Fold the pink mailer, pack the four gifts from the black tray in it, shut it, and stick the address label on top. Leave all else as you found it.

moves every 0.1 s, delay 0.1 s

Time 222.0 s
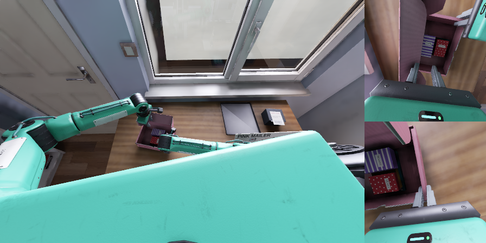C560 R481708320504598520598500481009e569643291 L448674350501600504481504402034e378596290 E488560

R501499499 L496475478e487486497
L499461484
R500496499 L505455501499500500526
R501488499 L515468524
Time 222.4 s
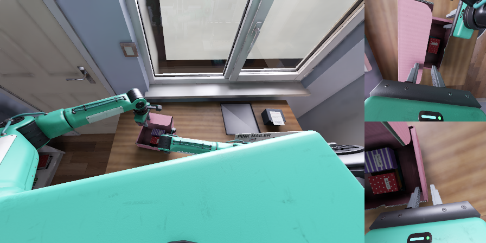C560 R481708320504598520598500481028e569643291 L448662345500600501481501402034e375591290 E488560

R501478498 L522485538
R502471495 L517495527500500500500
R502469493 L507497509
R501479494
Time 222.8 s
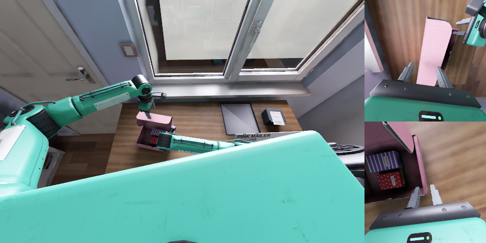C560 R481698318503598520598500481028e570642291 L454656356500600499481499402060e382588298 E488560

hold
R500499499
hold
hold
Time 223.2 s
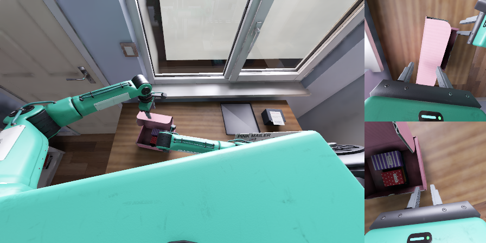C560 R481695317504598520598500481028e571642292 L454656356500600500481500402060e383588299 E488560

hold
R514492494505492496506e511495508 L500509499
R529484490510483490500 L498519499500500500497
R538478492513479487500 L499521497
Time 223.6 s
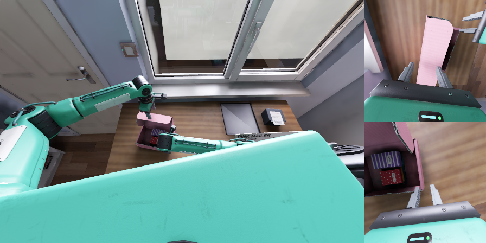C560 R485692316506596526599496489028e573641293 L454659356500600500481500402058e383589298 E488560

R538476495514478486500 L499517494500500500494
R533476500514477486500 L499516492
R527477505514477486500e518481524 L499516492501500500491
R523477510514477485500e514479527 L499517493
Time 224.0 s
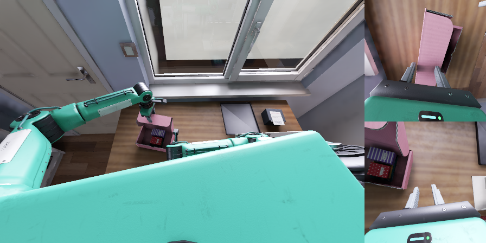C560 R499682315512587548595476520034e584636300 L453667354500600500481500402043e383592296 E488560

R521476514515477485500e514478526 L499516494500500500491
R520475515515477486500e515476525 L499514493
R519475516514478486500e516474525 L498513490502500500490
R518475516514478486500e517472523 L497512485509500498491
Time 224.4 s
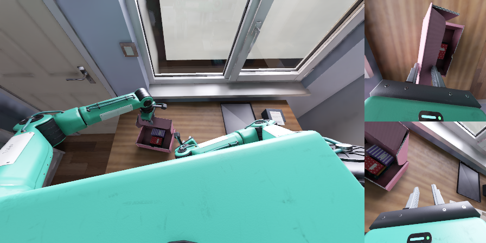C560 R508672322508571570576451542034e591626311 L452673352500600500481500402026e383595295 E488560

R517475515514477486500e519469522 L496511480517500497496
R516475514514477486500e521467520 L495512478522500496500
R516475514514478486500e523465518 L495514477523500495500
R516475514514478486500 L495517477523500495500
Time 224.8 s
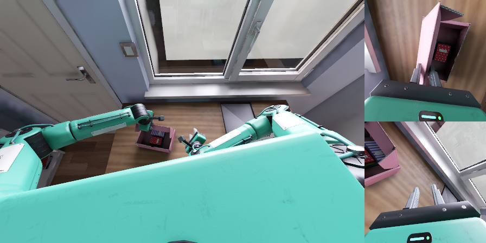C560 R516661329494554584547428551034e599613321 L451677344504596526482526405021e374599284 E488560

R514478513513480487500 L496519479524500495500
R509487507508488492500 L496521481524500495500
R503495502 L497522483523500495500
L497523486521500495500
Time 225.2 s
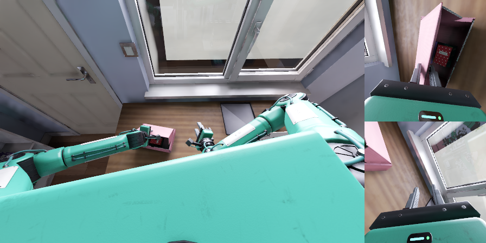C560 R520654333481543588524415547034e608600325 L449686336510581558485559420021e367608265 E488560

L498522487517500496500
L498516489501500500500
L498508491483500504509e499487524
L498504493474500505500e499478540
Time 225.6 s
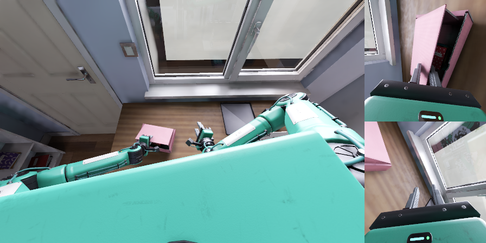C560 R520654334481543588524415547034e609600326 L448693332512574567486568428022e368616253 E488560

L499503492473500505509e503479540
L498504491473500506500
L498503490474501506508
L498503489474500505500
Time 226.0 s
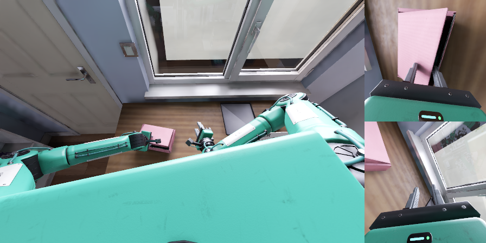C560 R520654333481543588524415547034e609600325 L448695328506594533483534408049e369608267 E488560

L498503490476500505510
L498506491482500504500
L498510492488500503508
L499511494493500502500
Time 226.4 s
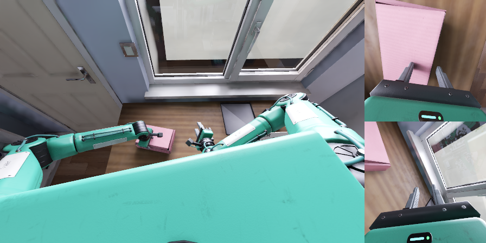C560 R520654333481543588524415547034e608600325 L447697324500600504482504402068e373605278 E488560

L499510497
L500509498500500500500
L500508498
hold
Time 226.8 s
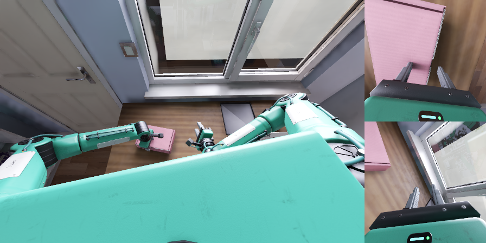C560 R520654333481543588524415547034e609600325 L447701323500600500482500402068e376606279 E488560

L500498499
L499483499
L496466502
L483460510
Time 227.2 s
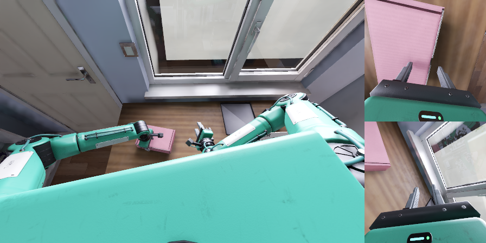C560 R520654333481543588524415547034e609600325 L446697323500600500481500402068e375606279 E488560

L469462520500500500460
L459471527499500500460
L454480531499500500460e484476498
L451485533500500500460e487479499
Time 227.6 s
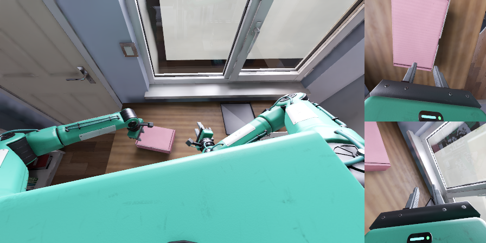C560 R520654333481543588524415547034e609600325 L433683333500600500481500402034e367596278 E488560

L452485534501500500473
L453485535
L454486536
L456487536
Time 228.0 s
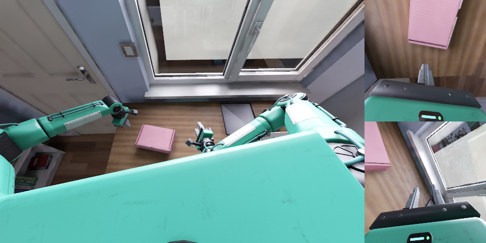C560 R520654333481543588524415547034e609600325 L411677348500600500481500402000e362588277 E488560

L458487536
L466490529
L476492520500500501500
L488495510
